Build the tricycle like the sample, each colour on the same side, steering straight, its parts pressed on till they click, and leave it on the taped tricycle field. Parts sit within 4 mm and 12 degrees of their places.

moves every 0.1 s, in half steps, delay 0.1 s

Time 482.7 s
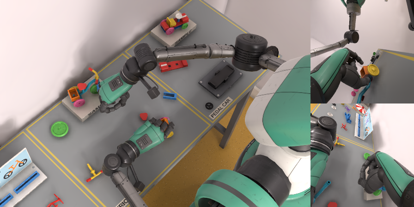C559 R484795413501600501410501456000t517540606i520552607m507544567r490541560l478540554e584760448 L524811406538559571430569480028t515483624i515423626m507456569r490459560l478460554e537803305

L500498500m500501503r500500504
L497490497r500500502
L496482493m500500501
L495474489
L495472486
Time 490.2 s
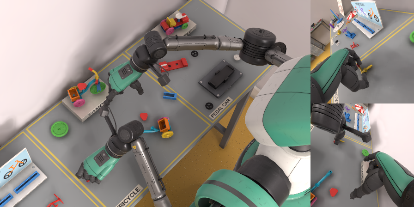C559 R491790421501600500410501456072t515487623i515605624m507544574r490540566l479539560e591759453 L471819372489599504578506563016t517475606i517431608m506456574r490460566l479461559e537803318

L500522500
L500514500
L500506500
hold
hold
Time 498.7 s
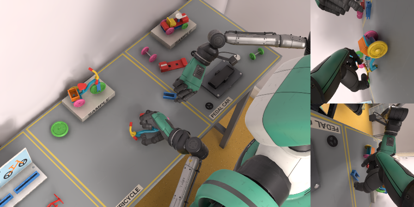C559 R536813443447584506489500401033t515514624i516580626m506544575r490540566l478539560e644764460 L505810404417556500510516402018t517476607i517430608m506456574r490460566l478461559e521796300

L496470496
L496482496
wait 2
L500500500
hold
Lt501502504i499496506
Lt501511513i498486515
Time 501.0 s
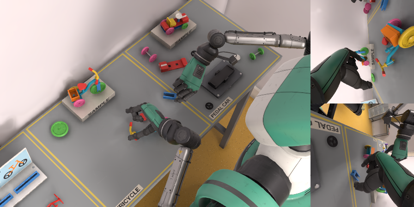C559 R536813443447585506489500401033t515514624i516580626m506544575r490540566l478539560e644764460 L496799404422562498513513402047t515496626i515411627m506456573r490460565l479461559e515793303

L395506507496498482500t500479499i501521499m500500497r500500497
L395508507496498479500t500513499i500487498m500500502r500500502l500500502
L395512507496498479500r500500502l500500502
L395514507497498480500r500500502
L395516507497498480500r500500501l500500501
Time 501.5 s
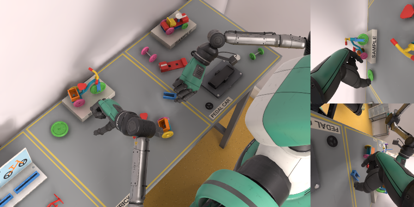C559 R536813443447585506489500401033t515514624i516580626m506544575r490540566l478539560e644764460 L469802406434575494517507402044t515493625i515411626m506456573r490460565l479461559e507787304

L398516507497498480500
L416520506496498484500
L438524505497498489500
L465528501
L484526498
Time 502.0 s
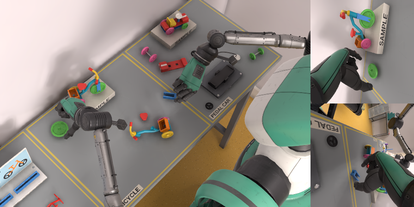C559 R536813443447585506489500401033t515514624i516580626m506544575r490540566l478539560e644764460 L446808408447584490520500402055t515501625i515405625m506456574r490460566l479461560e501782311

L496518499
L500506500
hold
hold
R497510500t500503500i500497500 L499510499t500498500i500504500
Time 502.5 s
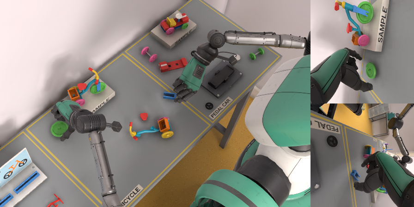C559 R536813443447585506489500401033t515514624i516580626m506544575r490540566l478539560e644764460 L444811408447584490520501402055t515501625i515405625m506456574r490460566l479461560e501782311

R494520500t500505500i500495500 L497520500501500501500t500496500i500507500
R493528498e492506500 L496528499t500496500
R493526498t500504500i500495500 L494528500501498501500t500496500i500506500
R496520501t499504500i499494500 L494520500t500496500i500506500
R496514501t499504500 L497512500t500496500i500506500
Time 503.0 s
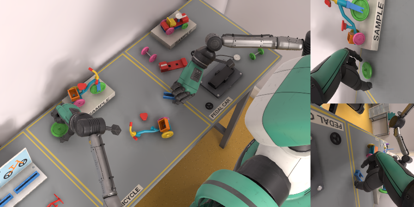C559 R535818443447585506489500401026t516518624i516575626m506544575r490540566l478539560e642766460 L443816408447584490520501402047t515497625i515413625m506456574r490460566l479461560e502784311

Rt500504500i500494500 L499506499t500496500i500506500
Rt500504500i500493500 Lt500496500i500506500
Rt500505500i500493500 Lt500496500i500505500
Rt500505500i500493500 Lt500497500i500505500
Rt500505500i501493500 Lt500496500i500505500
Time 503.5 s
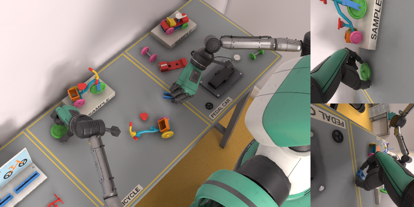C559 R534819443447585506489500401016t515524625i515566626m506544575r490540566l478539560e641766460 L442818408446584490520502402037t515491625i515422625m506456574r490460566l479461560e502784311

Rt500505500i501492500 Lt500497500i500503500
Rt500505500i501491499 Lt500491499i500509499m500500498r500500498l500500498
R501500501t500501500i501495499 L500496500t501485499i502514498m500500497r500500497l501500497
R501490501t501507498i502490497m500500499r500500499l501500499 L500484494t501485498i502515497m500500497
R499480499501502499500t502514496i503486495m500500497r500500497l501500497 L503470486499500499500t501482498i502517497m500500497r500500497l501499497
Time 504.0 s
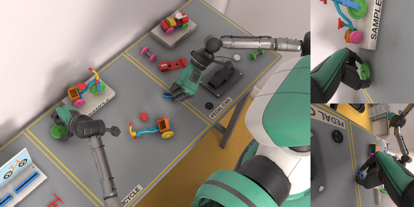C559 R534819443447585506489500401009t515528625i515560627m506544575r490540566l478539560e641766460 L442818407446584490520502402034t515489624i515424625m506456572r490460564l479461558e502784311

R490466493496506496500t502513496i502488496 L509462477500500492500m500500497r500500497
R483462486490510490500t501508498i501492498m500500497r500500497l501500497 L517460475497498480500m500500497l500500498
R466466474479518478500i500492497m500500497r500500497l501500497 L532466472496492462500m500500497r500500497l500500498
R452472465468528470500m500500497r500500497 L544476474495490446500
R444474460464532466500m500500497r500500497l500500498 L551484475494488436500m500500497r500499497l500499498
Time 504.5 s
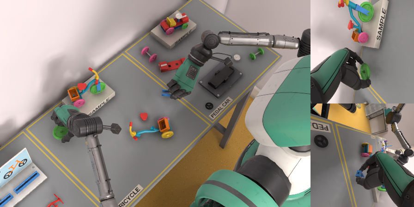C559 R531812441454589503481494402008t515529624i516559626m506544571r490540562l479539556e637766461 L447810402459590488523497403034t515489624i515424625m506456568r490460560l479460554e500781308

R443476458462534464500 L553488480494488433500
R443476458462534464500m500500497r500501498l500501498 L554488484494488433500m500500497l500499498
R444476460462534464500e432500493 L554494487494488433500m500499498r499499499
R444476460464534463500e435496491 L552498491494488433500
R444476460464534463500i501492498m500500498r499501499l500501499e439498486 L552500497492488435500
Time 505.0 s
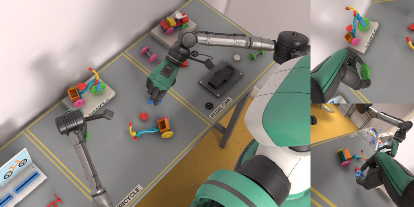C559 R518807429483597481449475418008t515529624i516559626m506544566r490540559l479540553e619768459 L462807397515597482526478406034t515489624i515424625m506456564r490459557l478459552e499780313

R445480458464534466500t501509498e444502482 L552504502492488435500r500499499
R447480460464534466500t501508498r500501499l500501499e449502482 L552506505492488435500
R447480460462534464500t501509498i501491497r500501499e451500481 L554510509494488433500
R445480461462534464500t501508498i501492497 L552512511494488436500
R447480460464534466500 L545516515494492448500
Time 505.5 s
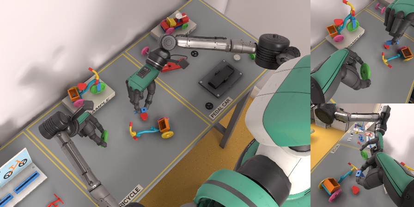C559 R504801418504588452419475447008t515529624i516559626m507544565r490542558l479541552e604768455 L477807397567571481517460410034t515489624i515424625m506455563r490458556l478459551e500781321

R448480461465534464500 L532520516496494462500
R450480460464534463500t501509498i501491498 L518524519499496479500
R451482461465534464500t501508498i501492498 L505526517
R459490467471528470500t501509498i501491498 L500516511
R471498476479522478500t501508498i501492497
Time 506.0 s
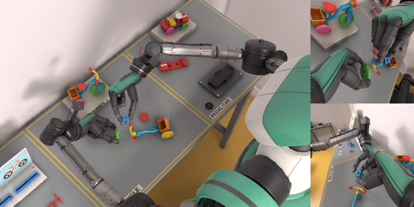C559 R491795406511565425402493480008t515529624i515559626m507544564r490542557l479541552e593768449 L485812401586547483509453412034t515489624i515424625m506455563r490458556l478459551e503782328

R483510486489512489500
R496518496
R500512500
hold
hold
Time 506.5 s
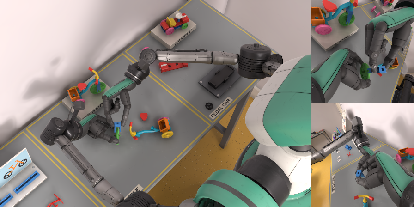C559 R487797403509556418401502490008t515529624i516559626m507544564r490542557l479541552e590769446 L485813402586548483509453412034t515489624i515424625m506455563r490458556l478459551e503782329

L500500500499500499500
hold
hold
R500502497 L500502500501500499500
R499506496501500499500 L500504500
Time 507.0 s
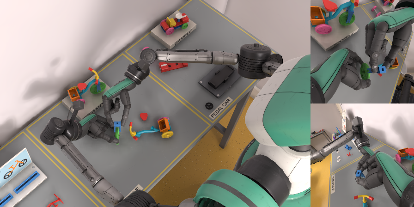C559 R487797403509556418401501490008t515529624i516559626m507544564r490542557l479541552e590769447 L485813402586547483509453412034t515489624i515424625m506455563r490458556l478459551e503782329

R499508496 L500506500500500497500
R497506497503500497500 L500506500500500497500
R499508499
R500512500
R501518499
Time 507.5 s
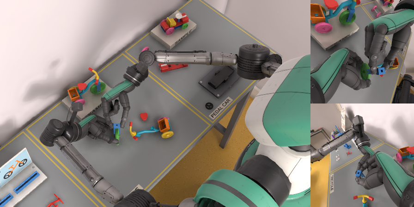C559 R486799402510557419401503490008t515529624i516559626m507544564r490542557l479541552e589769446 L485814402587546483508453412034t515489624i515424625m506455563r490458556l478459551e503781330

R501522499e499504499
R501526499t500511497i501492498
R500520500t500509498i501493499m500501499r500501499
R501516499i501493498
R501516499t501507498i501491497
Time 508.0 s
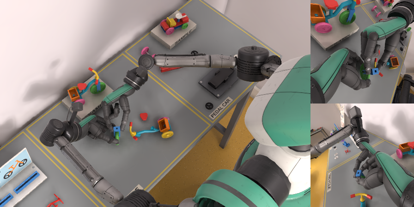C559 R486804402510557419401503490008t515530624i515560626m507545564r490542557l479541552e589771445 L485814402587546483508453412034t515489624i515424625m506455563r490458556l478459551e503782330

R501514499m500500501
R501512501
hold
hold
hold
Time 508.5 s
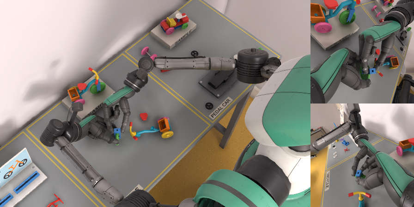C559 R486807402510557419401503490008t516529624i516559626m507545565r490543557l479541552e589772444 L485814402587546483508453412034t515489624i515424625m506455563r490458556l478459551e503782329

Lt501487499i501513498r500499500
Lt500496500i500504500
R500500500 L500498500t500501500i500499500r500501500
Lt500501500i500499500r500501500
Lt500502500i500498500
Lt500502500i500498500
Lt500505500i500493500m500500502r500500501l500501501
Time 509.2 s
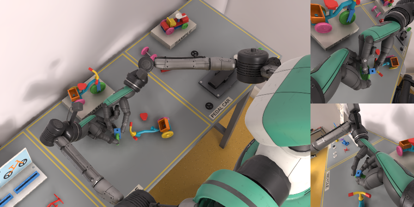C559 R486807402510557419401503490008t516529624i516559626m507545565r490543557l479541552e589772444 L485814402587546483508453412037t515491624i515422626m506455563r490458556l478459551e503782330

Lt500508500i500489500m500501505r500502503l501502503
Lt500505500m500500506r500501506l500502505
Lt500502500m500500506
L499498499m500500506r500500503l500500502
L494496500r500500502l501500502
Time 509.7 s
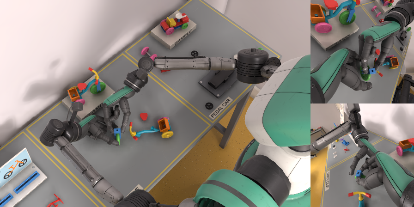C559 R486807402510557419401503490008t516529624i516559626m507545565r490543557l479541552e589772444 L485814402587546483508453412049t515497625i515411626m506456569r490460562l478461556e503782330

L487492501m500501503r500500502
L479486504r500500502
L474480505r500500502l500500502
L477482505r500500502
L482486504
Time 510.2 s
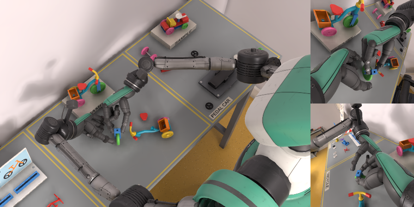C559 R486807402510557419401503490008t516529624i516559626m507545565r490543557l479541552e589772444 L481811402587546483508453412049t515497624i515410626m506457574r490460565l479461558e501778332

hold
hold
hold
hold
L483478488t500498500i500502500
L466454477500498500500t500492500i500507500
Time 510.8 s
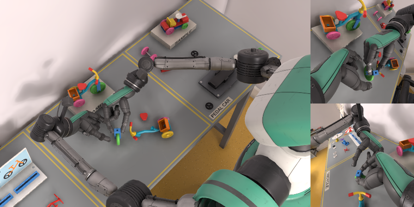C559 R486807402510557419401503490008t516529624i516559626m507545565r490543557l479541552e589772444 L479810403587546483508453412049t515497624i515410626m506457574r490460566l479461559e500776334

L464438466499490499500t500489500i500511500
L472438460494480500500t500494500i500505500e484498446
L492444455489464500500t500496500i500504500m500500499e492516402
L516452456483450500500t500501500m499500500e505530376
L537462458480442497500t500497500i500503500m500500501e523538374
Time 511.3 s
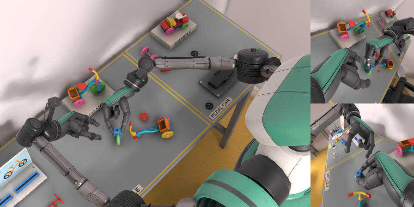C559 R486807402510557419401503490008t516529624i516559626m507545565r490543557l479541552e589772444 L472796395589546494520450416035t515488625i515419626m506457574r490460566l479461559e496775322

L546466464483440497500t500501500i500501500m500500501
L551472472483440497500t500494499i500507499m500500499r500500499
L558482482482440498500t500498500i500501500m500500499r499500500
L565492492480442497500t500496500i500504500
L574500501480442497500t500500501i500497500m500500501r500500501
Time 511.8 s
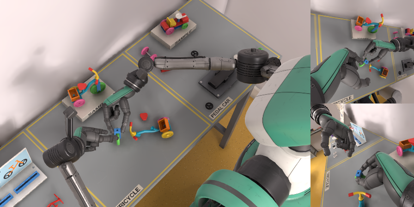C559 R486807402510557419401503490008t515529624i516559626m507545565r490543557l479541552e589772444 L484789388582547533557438447028t515484624i515425625m506457574r490460565l479461559e504782294

L585510510480440497500i500498500
L593516518482440498500t500501500e537522484
L599524527482440498500e532530510
L600528534482442498500e526536536
L593536538486452500500e525540551
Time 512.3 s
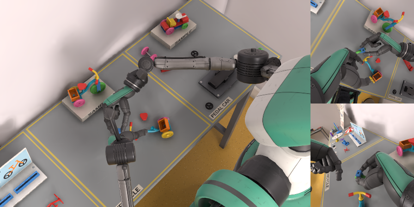C559 R486807402510557419401503490008t515529624i516559626m507545565r490543557l479541552e589772444 L505792392557554562573432493030t515484625i515422625m506457575r490460566l479461559e514787286

Rt499509498i501493498r500500501 L579542541489464500500e527538557
L559548540493480498500
L539546537
L521532524
hold
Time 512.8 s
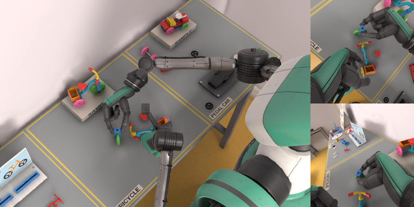C559 R486807402510557419401503490008t514529624i516560626m507545565r490543558l479541552e589772444 L522803403539560570571432519030t515485625i515422625m506457575r490460566l479461559e520795298

hold
Rt502508499
L500500500t500496500i500503500
L501510501t500494500i500505500
L503520506i500505500
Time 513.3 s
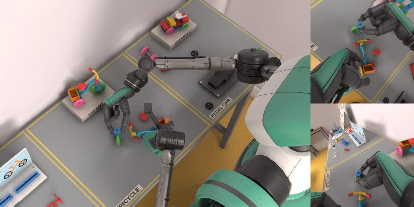C559 R486807402510557419401503490008t515529625i516560626m507545565r490543558l479541552e589772444 L523805404539560570571432518029t515484625i515423625m506457575r490460566l479461559e521796298

L506524509t500495500i500505500
L506522509t500495500i500505500
L504518507i500505500
L503512506t500495500i500506500
L503506503t500495500i500506500
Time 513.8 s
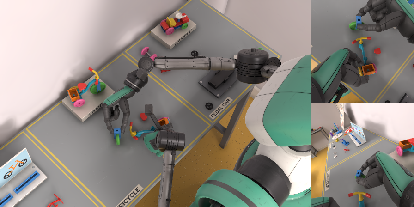C559 R486807402510557419401503490008t515529625i516560626m507545565r490543558l479541552e589772444 L524810406539559570571432518017t515476625i515430626m506457574r490460566l479461559e523797298

Lt500495500i500506500
L500500500t500497499i500503499
Lt500490497i501508497m500500498r500500498l500500499
Lt501484495i502514495m500500497r500500497l501500497
Lt501483495i502515495m500500497
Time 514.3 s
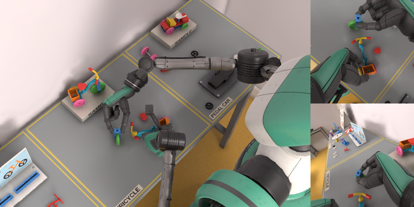C559 R486807402510557419401503490008t515529625i516560626m507545565r490543558l479541552e589772444 L524811406539559570571432518013t515474625i515434625m506457574r490460566l478461559e523797298

Lm500500497r500500497l501499497
L501496499m500500497r500500497
L504480496m500500497l500500498
L509458492m500500497r500500497l500500498
L509446486499508501500e479492512
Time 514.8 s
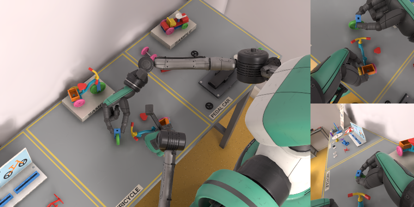C559 R486807402510557419401503490008t515529625i516560626m507545565r490543558l479541552e589772444 L525810406539560570571432518011t515472624i515435625m506456569r490460561l479460555e523797299

L507450482494520503500m500500497r500499497l500499498
L499468473491538506500
L492484469489552508500m500500497r500499498l500499498
L485492464491560508500
L482492462496562507500
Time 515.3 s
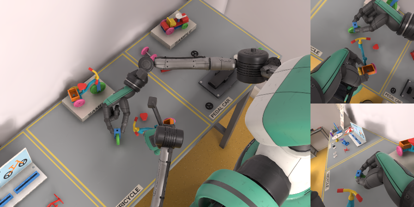C559 R486807402510557419401503490008t515529625i516560626m507545565r490543558l479541552e589772444 L526800400552565556576436505011t515472624i515435625m506456565r490459558l478459552e515793299

L477490461500564506500t501485496m500499499r499499499l500499499
L472488463503562506500
L467490466507560504500
L465492467511560506500
L459494470517558506500
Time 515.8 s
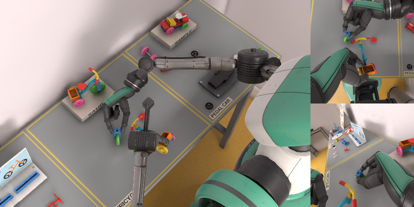C559 R486807402510557419401503490008t515529625i516560626m507545565r490543558l479541552e589772444 L520798389569569522571440463012t515472624i515435625m506456563r490458556l478458551e508784290

L454494472523556506500
L448498475527554507500
L442500478530554510500
L438504482534552512500
L435506485538548513500
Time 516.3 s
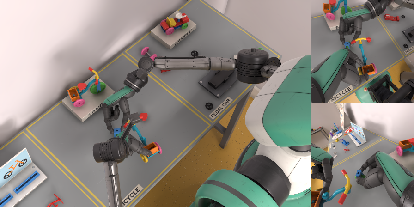C559 R486807402510557419401503490008t515529625i516560626m507545565r490543558l479541552e589772444 L508798381570571500545456423012t515472624i515435625m506456563r490458556l478458551e506778284

L431508486541546516500
L431508489544542519500
L438512493539534518500
L451522498531524515500
L467532504518514510500
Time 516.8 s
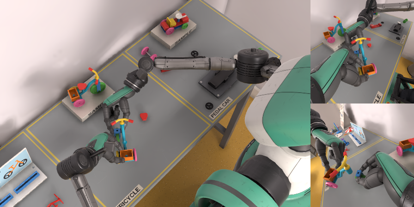C559 R486807402510557419401503490008t515529625i516560626m507545565r490543558l479541552e589772444 L490800378560580502515491401012t515472624i515435625m506456563r490458556l478458551e506780284

L482538507
L494528506
hold
hold
hold
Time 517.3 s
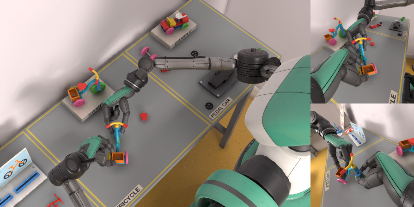C559 R486807402510557419401503490008t515529625i516560626m507545565r490543558l479541552e589772444 L485807380557582505509500400012t515472624i515435625m506456563r490458556l478458551e507782287

hold
R499498499504500496500 L503502500501496499500
R497498497510500493500 L504506499501494496500
R499498496509500494500
R500500497
hold
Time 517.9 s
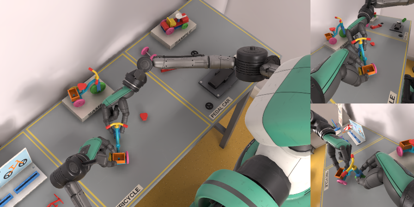C559 R486807402512561421401507490008t515529625i516560626m507545565r490543558l479541552e588770444 L486808379558581507511500401012t515472624i515435625m506456563r490458556l478458551e508782286

hold
hold
L501500499
L503502497
L501504499
L500506500
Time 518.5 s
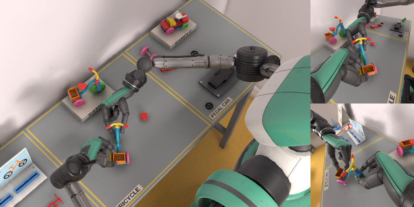C559 R486807402512561422401507490008t515529625i516560626m507545565r490543558l479541552e588770444 L486808379558581507511500401012t515472624i515435625m506456563r490458556l478458551e508782286

L500508500
L503508500
L503508500
L500506500
L500504500
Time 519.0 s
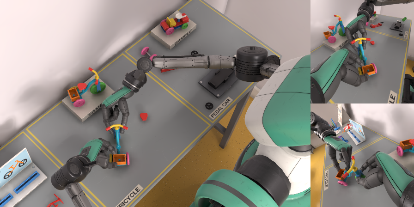C559 R486807402512561422401507490008t515529625i516560626m507545565r490543558l479541552e588770444 L486810379558581507511500401012t515472624i515435625m506456563r490458556l478458551e509783286

L500502500
Lt500485496m500499499r500499499
hold
hold
Lt500492498i501508498
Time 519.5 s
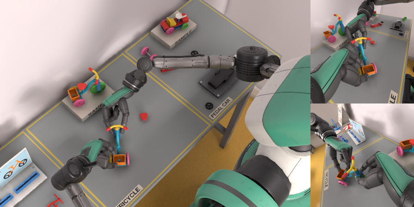C559 R486807402512561422401507490008t515529625i516560626m507545565r490543558l479541552e588770444 L486811379558581507511500401012t515472624i515435625m506455563r490457556l478458551e509783286

L500500500t501500500i500501500m500501501r500501500
Lt500501500i500499500
Lt500501500i500498500
Lt500502500i500498500
Lt500503500i500498500
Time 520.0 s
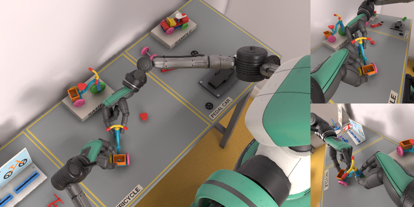C559 R486807402512561422401507490008t515529625i516560626m507545565r490543558l479541552e588770444 L486811379558581507511500401015t515474624i515432625m506456563r490458556l478458551e509783286

L500498500t500509500i500492500m500501504r500501502l500501503
Lt500510500i500490500m500500506r500501506
Lt500508500m500500506r500501505l501502506
Li500496500m500500506l501501503
Li500498500m500501505r500499504l501502503
